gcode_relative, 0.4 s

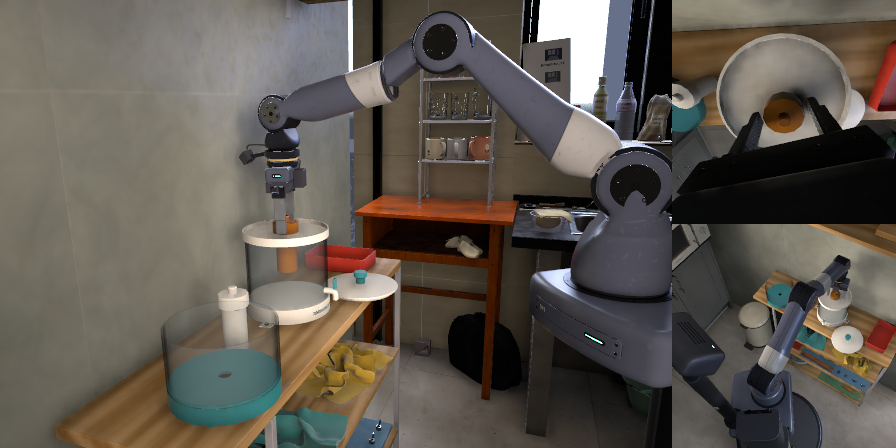R 549 -369 185, 0 0 -100, -37 -93 0, 66. Camera 700 650 424, -24 -94 -23, -97 25 -2

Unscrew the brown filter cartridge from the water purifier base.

G91 G1 X-0.1 Y-0.5 Z-0.2 A0.0 B0.0 C0.0 S27.1
